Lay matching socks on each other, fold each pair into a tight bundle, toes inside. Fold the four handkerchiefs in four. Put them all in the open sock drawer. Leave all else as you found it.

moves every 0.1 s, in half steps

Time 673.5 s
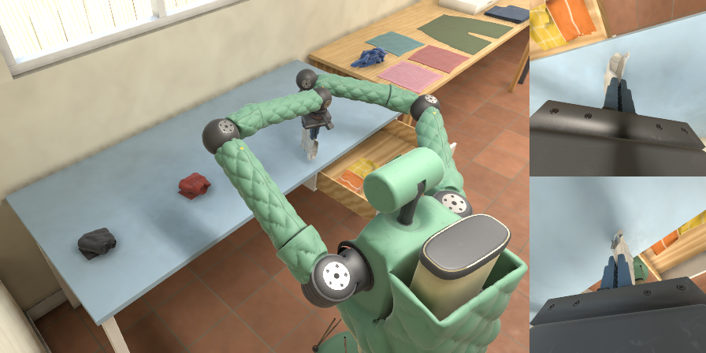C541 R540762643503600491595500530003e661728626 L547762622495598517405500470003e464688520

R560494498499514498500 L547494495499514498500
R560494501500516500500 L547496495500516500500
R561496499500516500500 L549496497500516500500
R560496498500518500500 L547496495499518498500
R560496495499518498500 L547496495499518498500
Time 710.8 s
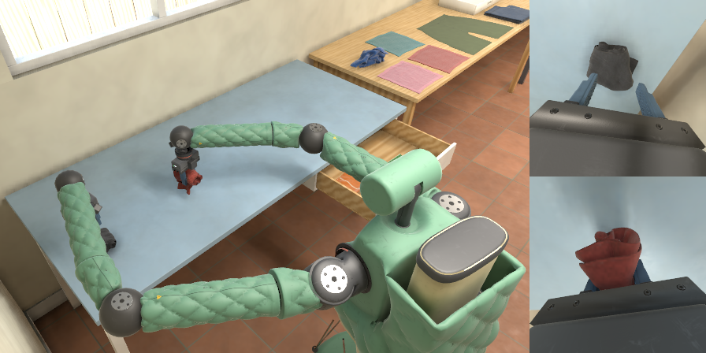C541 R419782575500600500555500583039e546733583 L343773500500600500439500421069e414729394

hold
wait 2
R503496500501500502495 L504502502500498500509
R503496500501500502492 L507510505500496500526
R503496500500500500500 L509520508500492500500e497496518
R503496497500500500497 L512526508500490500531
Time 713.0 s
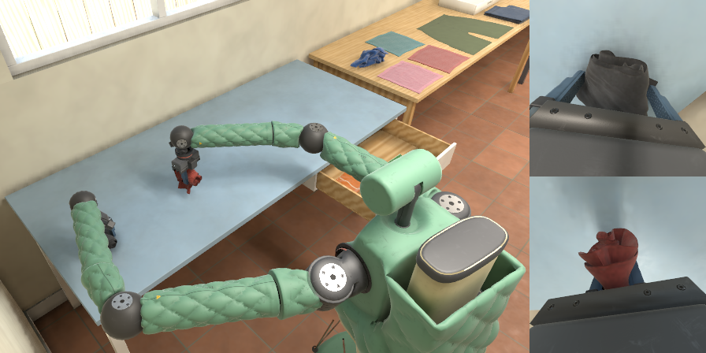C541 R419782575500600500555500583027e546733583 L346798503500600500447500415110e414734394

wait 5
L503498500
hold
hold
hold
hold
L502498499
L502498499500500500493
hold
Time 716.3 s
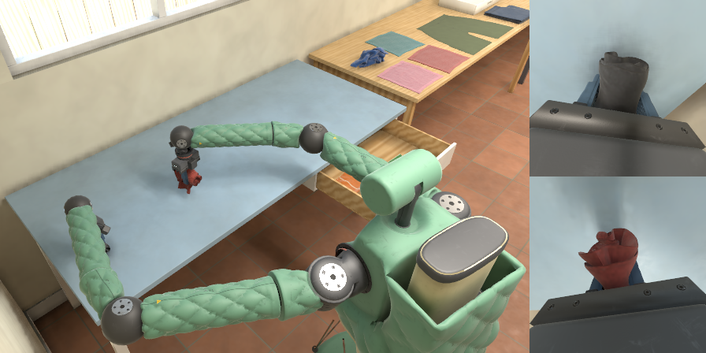C541 R419782575500600500555500583027e546733583 L343799498500600501447500415055e414735392

L499498493497500500494
L499500493
L498500494500500500494
L498498494
L498498491500500500494
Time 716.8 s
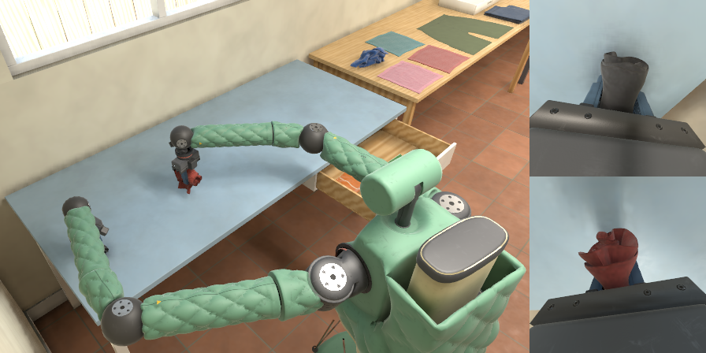C541 R419782575500600500555500583027e546733583 L342799497500600501447501415038e414735391

L498500491
L499500493498498501494
L499498493
L499500493500500500497
L498500491
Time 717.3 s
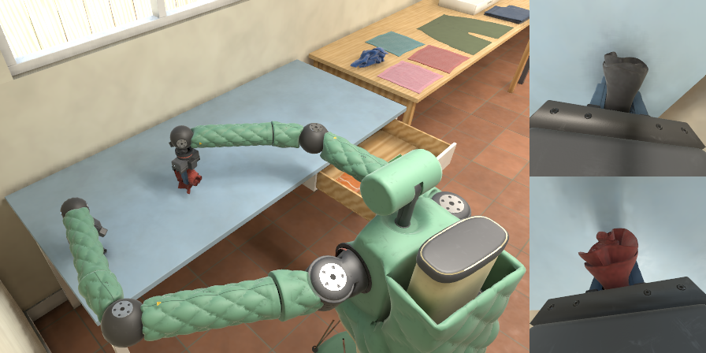C541 R419782575500600500555500583027e546733583 L341799495500600501447501415031e415736390

L498498491
L499500493
hold
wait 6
L502498496
L503492497
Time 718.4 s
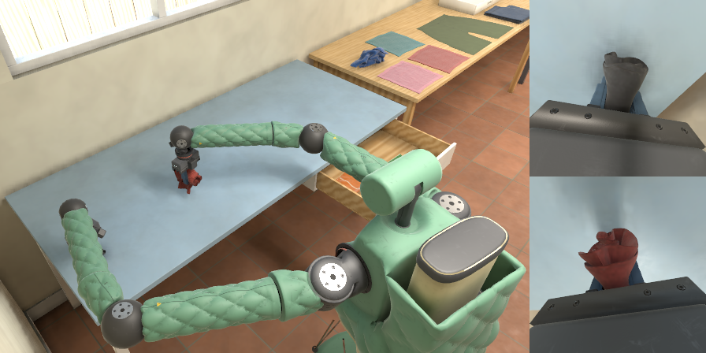C541 R419782575500600500555500583027e546733583 L341799494500600501447501415030e415736390

L503486497
L503476500
L503466500
L503460500
L504462499
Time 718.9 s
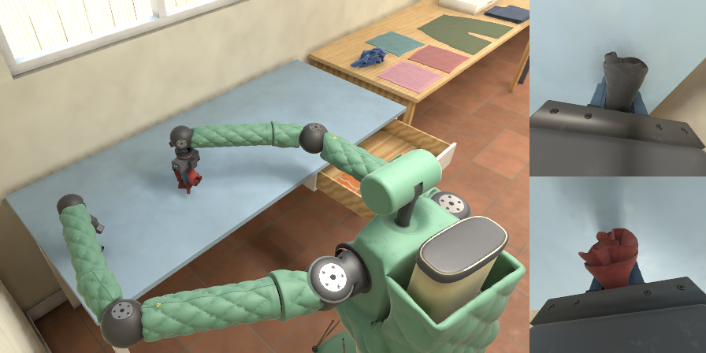C541 R419782575500600500555500583027e547733583 L341792494500600501447501415030e415735390

L503464500
L503464500
L503462500
L503462497
L503464497
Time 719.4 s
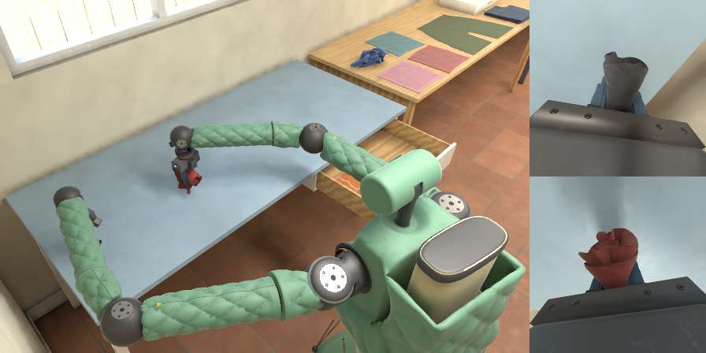C541 R419782575500600500555500583027e546733583 L341784494500600501447501415030e415734390

L503464500
L503470500e495486522
L503476500
hold
hold
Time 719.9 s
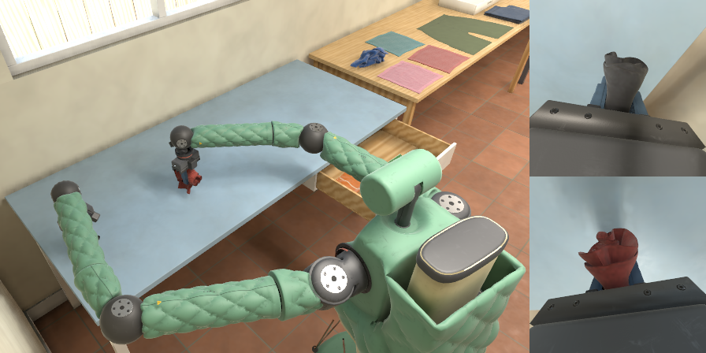C541 R419782575500600500555500583027e546733583 L341779494500600501447501415030e415732390

hold
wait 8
R510480502500496500500 L508478504
R516464507500494500500 L518462509498502501500
R536450520500492500500 L536450525
R554448529500492500500 L553450537
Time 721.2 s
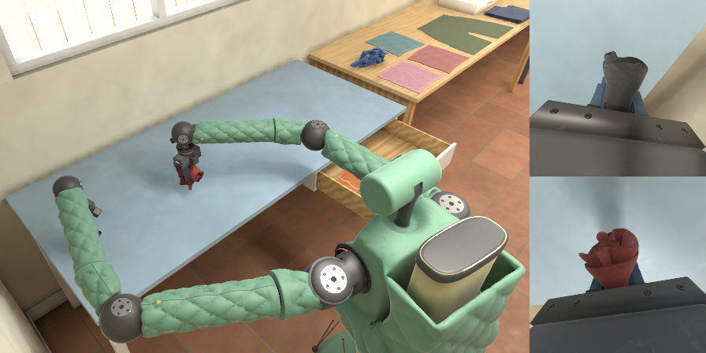C541 R422777577500600500552500585027e549730586 L344774497500600500446500416030e415731391

R567452538500492500500 L565454548499502498500
R571462540500492500500 L567462548499504498500e494480533
R573470539500492500500 L567470548e495482529
R574472541500492500500 L570474549e494484533
R577478541500494500500 L573480552500502500500e494488533
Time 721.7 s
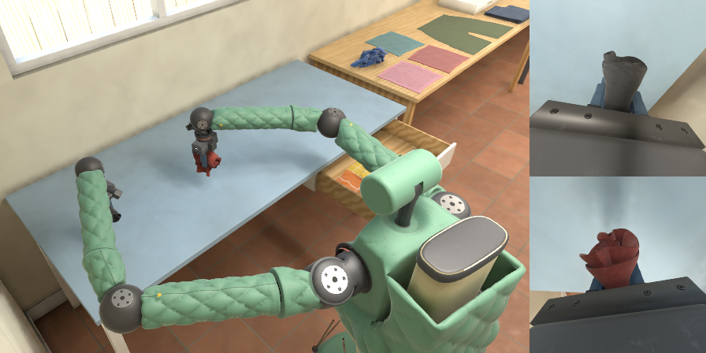C541 R440768587500600501546499589027e566726600 L360766509500600499445499417030e415727395

R576482544500492500500 L574482551e493486536
R577486541499488498500 L576486549500502500500e495486532
R577488541499484498500 L577488548500502500500
R578488540500484500500 L577490548500504500500
R578490540500486500500 L578492545
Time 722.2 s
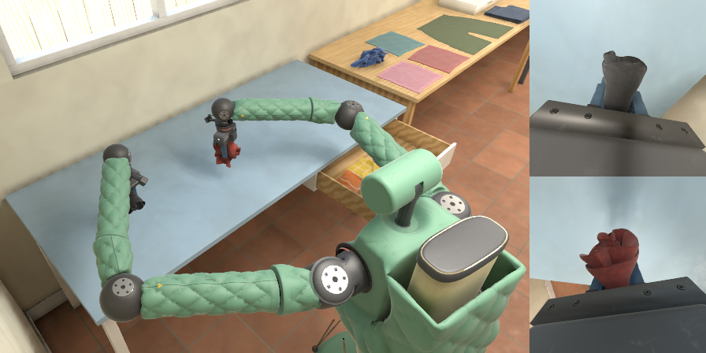C541 R459765598500600501536499593027e585725611 L379763522499600499443499418030e414723401

R575492539500486500500 L578490545e494488541
R575492539499488498500 L579492544500502497500e495482542
R578492540499488498500 L579492544e495484542
R577494538500490500500 L579494541500502500500e495488545
R578494540500490500500 L581494543e496484547
